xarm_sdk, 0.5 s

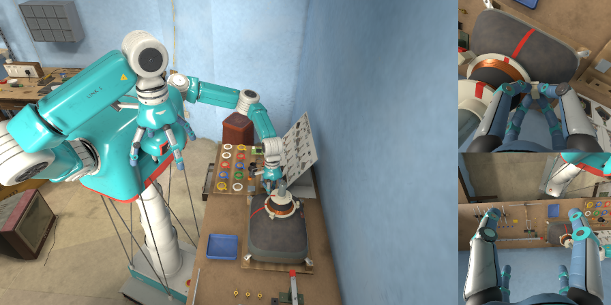R 365 -245 1418, 0 0 -100, 48 88 1, 126, tips 0 -73 123, 72 0 123, 0 72 123, -72 0 123. L 525 174 938, 12 -11 -99, -99 1 -12, 13, tips 0 14 122, 15 0 122, 0 -12 122, -13 0 122. Base. Camera 706 -630 1806, -33 70 -63, 91 42 -1
right.set_servo_cartesian([364.9, -245.4, 1418.0, 179.7, 0.0, 151.5])
right.set_gripper_position(850)
right.move_thumb(0.0, -72.6, 123.2)
right.move_index(72.4, 0.0, 123.3)
right.move_middle(0.0, 72.4, 123.3)
right.move_ring(-72.4, 0.0, 123.3)
left.set_servo_cartesian([524.8, 174.4, 937.7, -173.1, -6.4, -91.5])
left.set_gripper_position(88)
left.move_thumb(0.0, 14.5, 122.4)
left.move_index(15.0, 0.0, 122.4)
left.move_middle(0.0, -12.0, 122.0)
left.move_ring(-13.3, 0.0, 121.9)
base.move(0.0, 0.0, 0.0)

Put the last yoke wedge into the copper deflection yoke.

right.set_servo_cartesian([365.1, -245.3, 1418.0, 179.7, 0.0, 151.5])
left.set_servo_cartesian([524.6, 174.7, 937.1, -173.1, -6.4, -91.5])
left.set_gripper_position(137)
left.move_thumb(0.0, 17.2, 122.7)
left.move_index(17.9, 0.0, 122.6)
left.move_middle(0.0, -15.7, 122.1)
left.move_ring(-16.6, 0.0, 121.9)
